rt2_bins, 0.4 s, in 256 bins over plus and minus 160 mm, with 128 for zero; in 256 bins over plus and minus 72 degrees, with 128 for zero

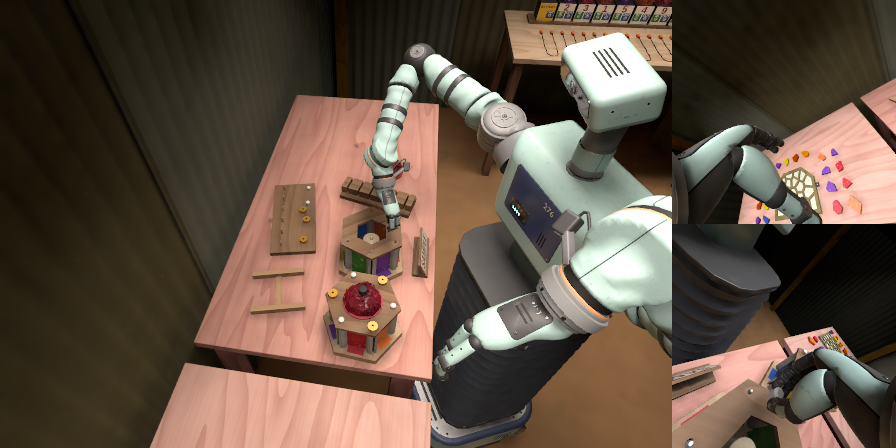R 301 -233 1075, 0 0 -100, 7 100 0, 8, tips 13 28 104, 20 50 105, 5 49 105. L 421 342 1529, 0 0 -100, -100 0 0, 81, tips 13 10 103, 18 -89 104, 3 -90 105. Base. Camera 613 498 1987, -13 -64 -76, -97 24 -3

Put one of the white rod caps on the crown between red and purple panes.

0 118 137 106 129 128 154 255 128 128 128 128 128 128 128 128 128 128 128 128 128 128 128 0 128 128 128 128 128 128 128 128 128 128 128 128
